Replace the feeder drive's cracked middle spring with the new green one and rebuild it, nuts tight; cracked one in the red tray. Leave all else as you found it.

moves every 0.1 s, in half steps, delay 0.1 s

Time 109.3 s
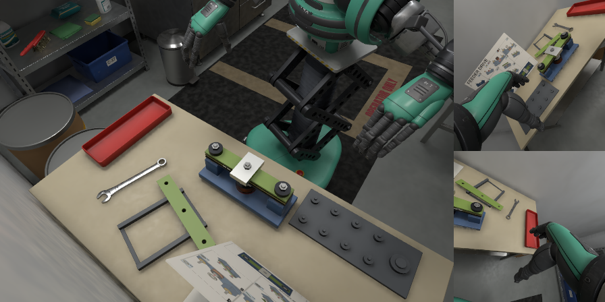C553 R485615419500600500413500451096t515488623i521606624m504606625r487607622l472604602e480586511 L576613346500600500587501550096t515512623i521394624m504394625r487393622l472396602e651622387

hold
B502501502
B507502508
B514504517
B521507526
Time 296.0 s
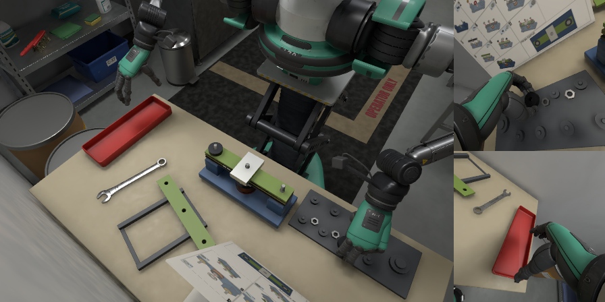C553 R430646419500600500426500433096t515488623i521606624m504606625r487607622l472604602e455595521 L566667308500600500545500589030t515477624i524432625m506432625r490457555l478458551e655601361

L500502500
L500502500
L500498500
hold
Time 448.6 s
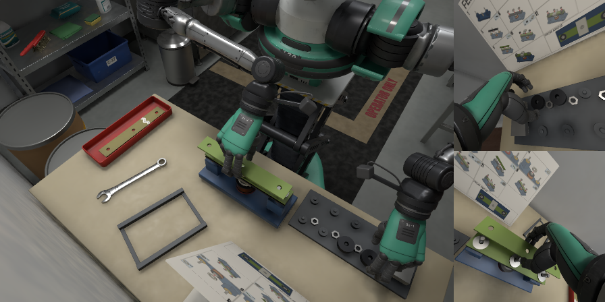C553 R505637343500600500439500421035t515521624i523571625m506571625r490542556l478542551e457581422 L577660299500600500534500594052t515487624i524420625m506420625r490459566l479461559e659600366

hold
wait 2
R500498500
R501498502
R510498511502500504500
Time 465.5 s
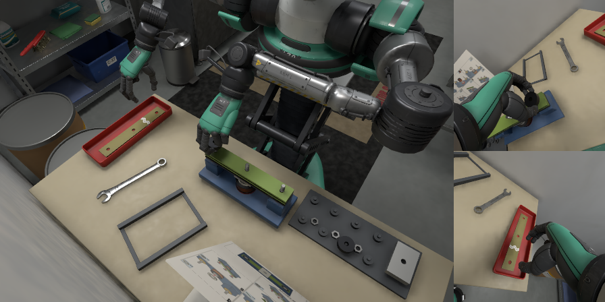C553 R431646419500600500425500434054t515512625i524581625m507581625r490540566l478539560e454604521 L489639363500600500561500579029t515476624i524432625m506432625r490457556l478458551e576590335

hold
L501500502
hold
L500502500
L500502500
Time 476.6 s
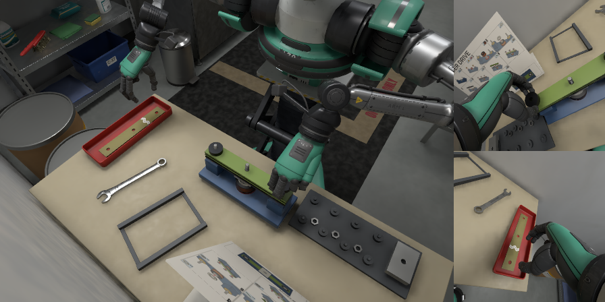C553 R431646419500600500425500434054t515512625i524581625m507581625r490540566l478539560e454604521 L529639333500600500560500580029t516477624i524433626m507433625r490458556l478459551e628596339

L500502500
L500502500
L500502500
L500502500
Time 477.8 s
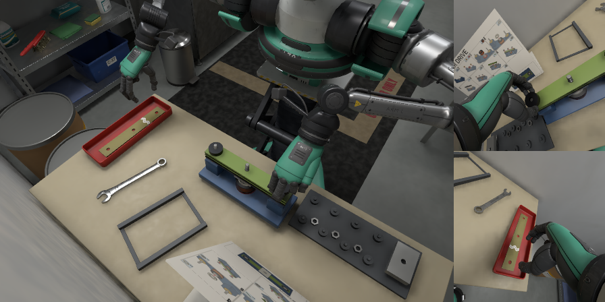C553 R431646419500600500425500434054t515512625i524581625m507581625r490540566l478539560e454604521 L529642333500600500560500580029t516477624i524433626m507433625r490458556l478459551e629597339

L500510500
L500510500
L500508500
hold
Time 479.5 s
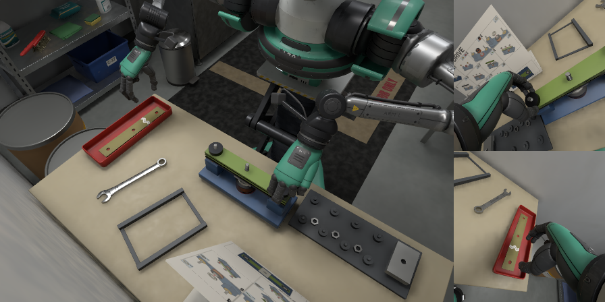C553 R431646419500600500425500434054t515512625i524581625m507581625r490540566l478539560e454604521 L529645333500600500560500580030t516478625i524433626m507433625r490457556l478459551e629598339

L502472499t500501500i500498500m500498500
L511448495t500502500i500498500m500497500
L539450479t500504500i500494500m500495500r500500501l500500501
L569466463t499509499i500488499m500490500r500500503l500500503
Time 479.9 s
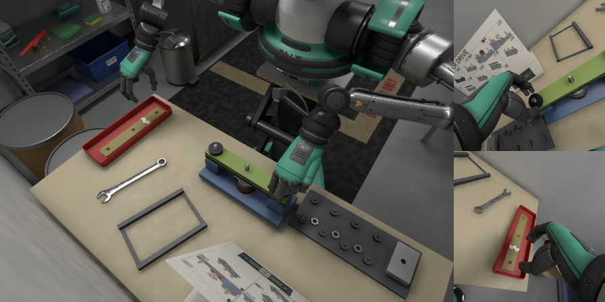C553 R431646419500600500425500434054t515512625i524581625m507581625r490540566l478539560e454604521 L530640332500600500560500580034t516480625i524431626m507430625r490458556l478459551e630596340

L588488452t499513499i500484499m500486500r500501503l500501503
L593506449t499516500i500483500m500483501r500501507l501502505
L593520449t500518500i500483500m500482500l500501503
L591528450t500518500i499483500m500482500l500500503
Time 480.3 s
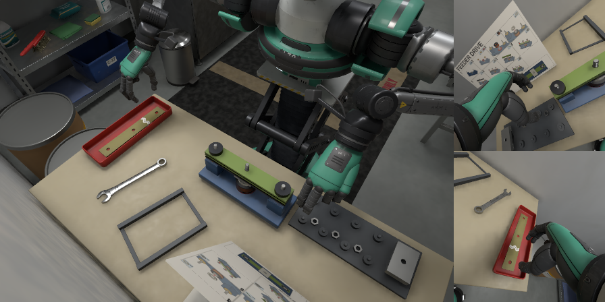C553 R431646419500600500425500434054t515512625i524581625m507581625r490540566l478539560e454604521 L548637322500600500560500580068t515495624i524412626m507413626r490459562l478460556e650598354

L591530450i499490500m500487499r500500502l500500502
L590530451t500505500i500494500r500500502
L590530451e539512559
L590532451l501500501e530510554
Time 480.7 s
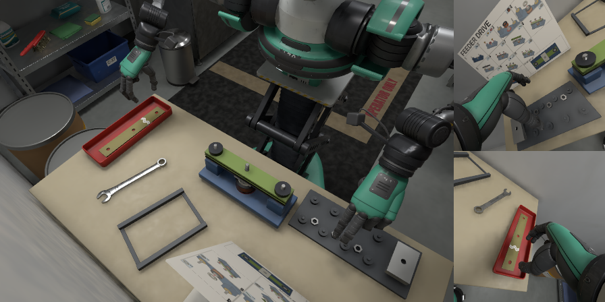C553 R431646419500600500425500434054t515512625i524581625m507581625r490540566l478539560e454604521 L565642313500600500560500580096t515510624i524398626m507398625r490459565l478460558e658599365

L590532451e526506550
L590532451e520500542
L585532455i500498499l500501501e513502532
L574536460e508502521
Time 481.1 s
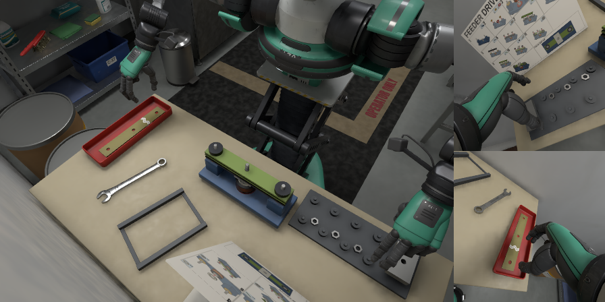C553 R431646419500600500425500434054t515512625i524581625m507581625r490540566l478539560e454604521 L586650301500600500560500580096t515509624i524399626m507397625r490459566l479460559e665600377

L546542476
L520542491
L504528498
hold
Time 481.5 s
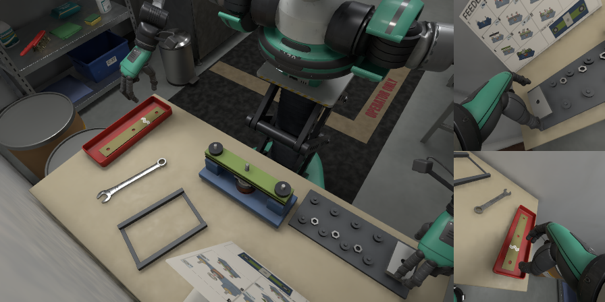C553 R431646419500600500425500434054t515512625i524581625m507581625r490540566l478539560e454604521 L595658297500600500560500580095t515509624i524401626m507397625r490459566l479461560e665600379

hold
hold
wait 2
L498498501
hold
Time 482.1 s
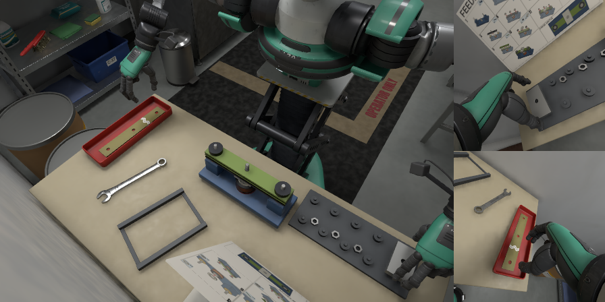C553 R431646419500600500425500434054t515512625i524581625m507581625r490540566l478539560e454604521 L594659297500600500560500580095t515509624i524401626m507397625r490459566l479461560e665600379

hold
hold
L500516500501498502500
L501530497
L502536499
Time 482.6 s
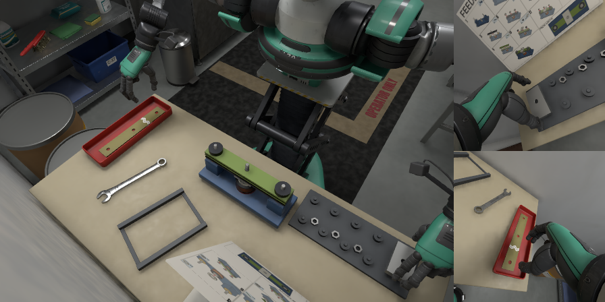C553 R431646419500600500425500434054t515512625i524581625m507581625r490540566l478539560e454604521 L594660297500600500560500580095t515509624i524401626m507397625r490459566l479461560e665600378

L500530500
L501518502
hold
hold
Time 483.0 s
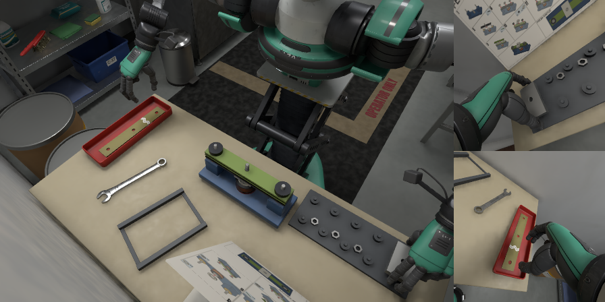C553 R431646419500600500425500434054t515512625i524581625m507581625r490540566l478539560e454604521 L594666297499600500559500580095t515509624i524401626m507397625r490459566l479461560e665600377

hold
Lt500492501i500499499m500506501
hold
Lm500506500
Lt500496500m500504500
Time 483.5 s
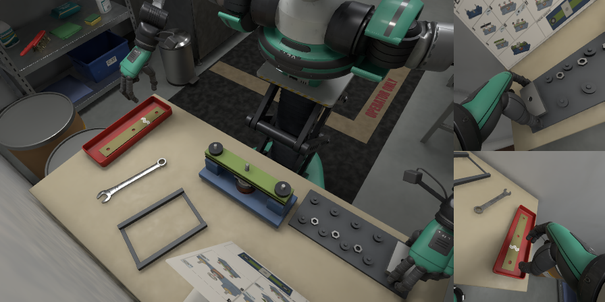C553 R431646419500600500425500434054t515512625i524581625m507581625r490540566l478539560e454604521 L594666297499600500559500580084t515502625i523404627m507402626r490459566l479461560e665600377

Lt500496500i500492498m500504500
Lt500499500m500505500
Lt500502500m500505500
Lt500499500m499500500
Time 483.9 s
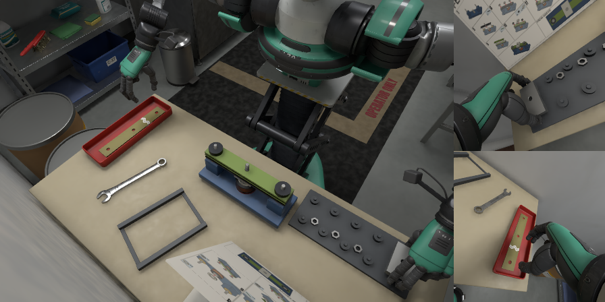C553 R431646419500600500425500434054t515512625i524581625m507581625r490540566l478539560e454604521 L594666297499600500559500580083t515500625i523398626m507407625r490459566l479461560e665600377

Lt500491501i500503501m500502500r500500499l500500499
Lt500484501i500506502m500505500r500500497l501500497
Lt500481500i500508502m500508499
Lt500485500m500510499r500500497l501499497
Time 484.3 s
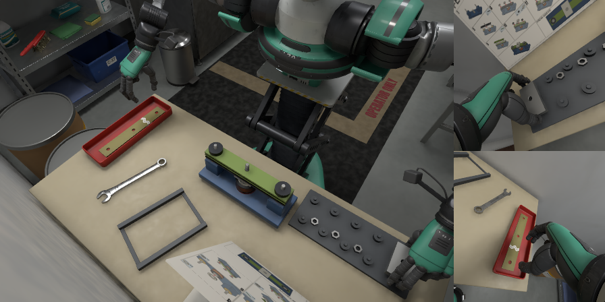C553 R431646419500600500425500434054t515512625i524581625m507581625r490540566l478539560e454604521 L594666297499600500559500580079t515497625i523400626m506406625r490459565l479461559e665600377

L499492498t500486500i500504501m500512499r500500497l501499497
L497478499t500486500m500513499
L487468506r500500497l500500498
L469466519r500500497l500500498
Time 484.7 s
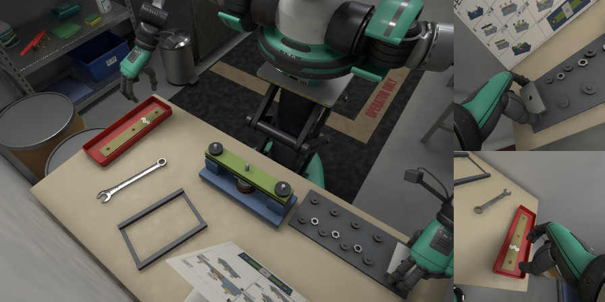C553 R431646419500600500425500434054t515512625i524581625m507581625r490540566l478539560e454604521 L594663297499600500559500580076t516496625i524402627m506406625r490460561l479460555e665600378

L447462529
L430458540r500499497l500499498e491506480
L419456545e486506471
L414454547e482504462
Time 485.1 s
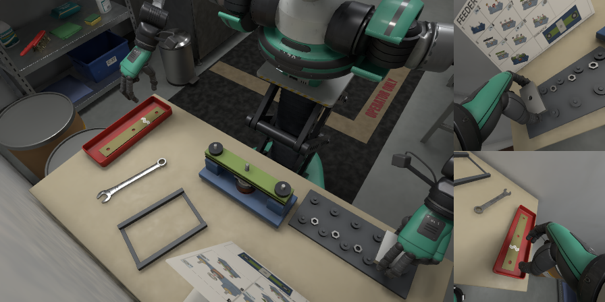C553 R431646419500600500425500434054t515512625i524581625m507581625r490540566l478539560e454604521 L584657302500600500559500580076t516496625i524403627m506406625r491459558l479460553e664600376

L415454549t499485500r499499499l500499499
L415454549
L417454548
L416452546499502498500r500499499
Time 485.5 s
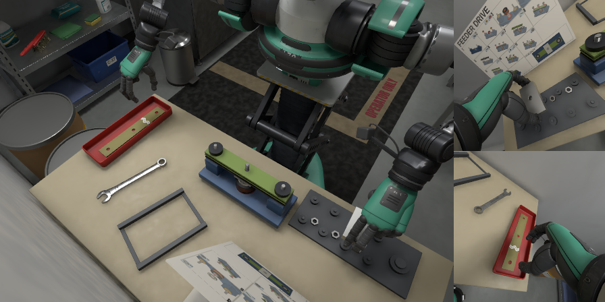C553 R431646419500600500425500434054t515512625i524581625m507581625r490540566l478539560e454603521 L564646314500600500559500581076t515496625i524403627m506406625r490458557l478459551e657600364

L414452547
L412456548
L413464550
L411474551
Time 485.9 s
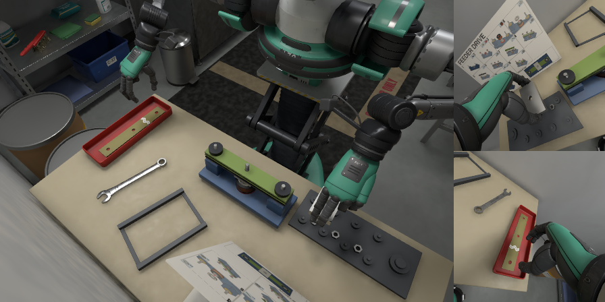C553 R431646419500600500425500434054t515512625i524581625m507581625r490540566l478539560e454603521 L546637324500600499560500580076t515496625i524403627m506406625r490457556l478459551e644597349

L409484552
L407492551e402482442
L409498552501502502500e396482454
L413500550e399482464
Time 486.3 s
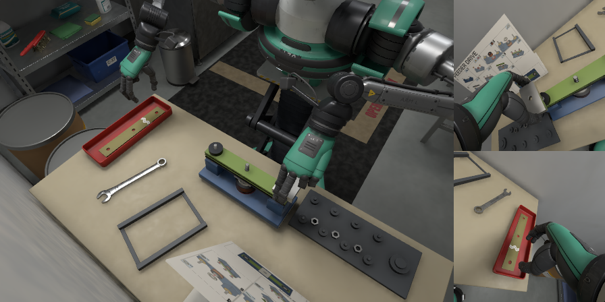C553 R431646419500600500425500434054t515512625i524581625m507581625r490540566l478539560e454604521 L527634334500600500560500580076t515496625i524403627m506406625r490457556l478459551e624594337

L428504541
L453512527500500500500
L476516516
L492508506
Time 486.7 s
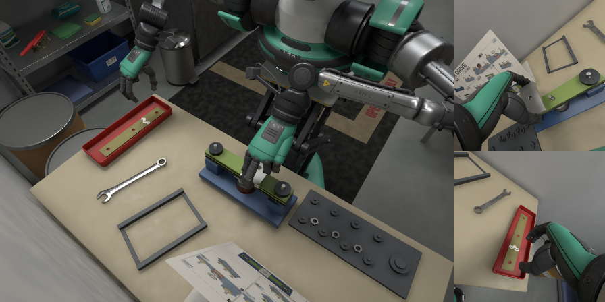C553 R431646419500600500425500434054t515512625i524581625m507581625r490540566l478539560e454603521 L515636341500600500560500580076t515496625i524403627m506406625r490457556l478459551e611593334

hold
hold
hold
hold
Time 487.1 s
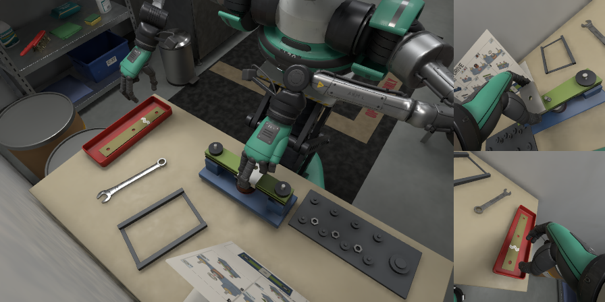C553 R431646419500600500425500434054t515512625i524581625m507581625r490540566l478539560e454603521 L514637342500600500560500580076t515496625i524403627m506406625r490457556l478459551e610593333

L497500504
L497500508
L495500509500502500500
L494500510
L494500510
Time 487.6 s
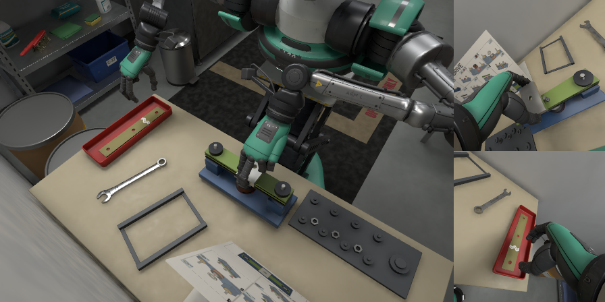C553 R431646419500600500425500434054t515512625i524581625m507581625r490540566l478539560e454603521 L513637344500600500561500579076t515496625i524403627m506406625r490457556l478459551e608593333

L495502509
L495502509
L495500509500502500500
L494500510
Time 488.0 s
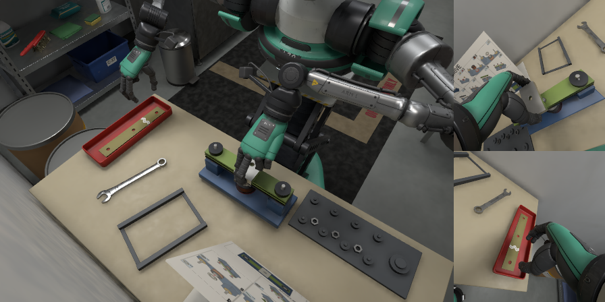C553 R431646419500600500425500434054t515512625i524581625m507581625r490540566l478539560e454603521 L512638345500600500561500579076t515496625i524403627m506406625r490457556l478459551e606593333

L494500510
L495500509
L495500509
L495502509
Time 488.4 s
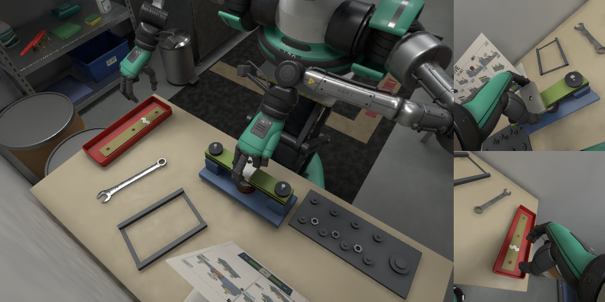C553 R431646419500600500425500434054t515512625i524581625m507581625r490540566l478539560e454603521 L510638347500600500562500579076t515496625i524403627m506406625r490457556l478459551e604593332

L495502509
L498502505
L499504503
L500504500
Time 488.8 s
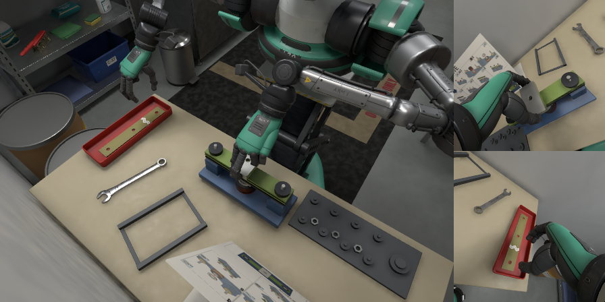C553 R431646419500600500425500434054t515512625i524581625m507581625r490540566l478539560e454603521 L510639349500600500562500579076t515496625i524403627m506406625r490457556l478459551e603593332

hold
L500500500
L500500500
L500500500
L500500500
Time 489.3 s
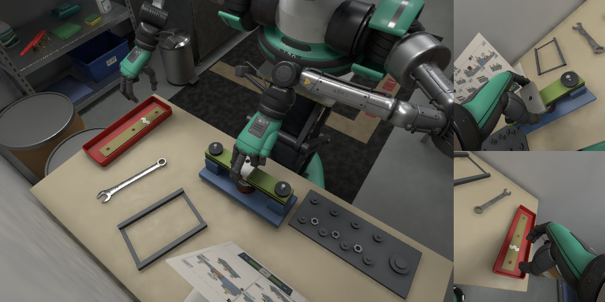C553 R431646419500600500425500434054t515512625i524581625m507581625r490540566l478539560e454603521 L509640349500600500562500579076t515496625i524403627m506406625r490457556l478459551e603594332

L500502500
hold
L501502502
hold
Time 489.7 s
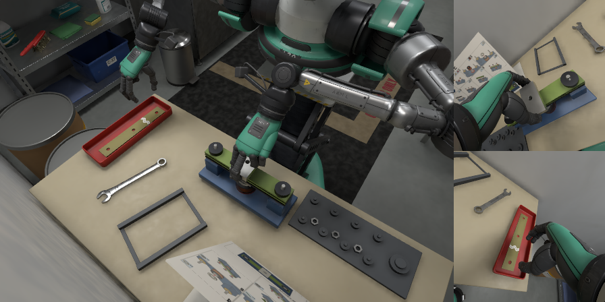C553 R431646419500600500425500434054t515512625i524581625m507581625r490540566l478539560e454603521 L509640349500600500562500579076t515496625i524403627m506406625r490457556l478459551e603594332

L500504500
L500506500
L500510500
L501510502
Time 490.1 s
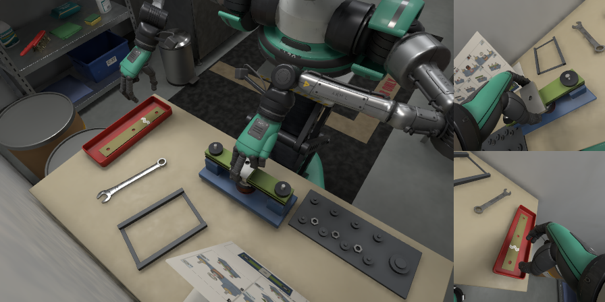C553 R431646419500600500425500434054t515512625i524581625m507581625r490540566l478539560e454603521 L509641349500600500562500579076t515496625i524403627m506406625r490457556l478459551e603595332

L503510501
L502508499
L500508500
L500508500
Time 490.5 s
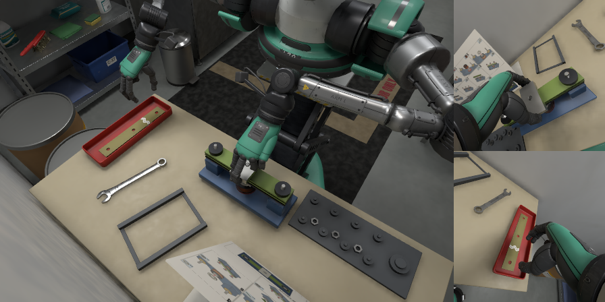C553 R431646419500600500425500434054t515512625i524581625m507581625r490540566l478539560e454603521 L509644349500600500562500579076t515496625i524403627m506406625r490457556l478459551e603596332

L500506500
L500504500
Le500494500
L501502502
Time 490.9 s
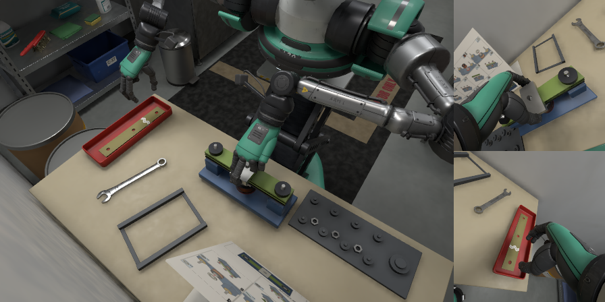C553 R431646419500600500425500434054t515512625i524581625m507581625r490540566l478539560e454603521 L509645349500600500562500579076t515496625i524403627m506406625r490457556l478459551e603596332

hold
L500502500
hold
hold
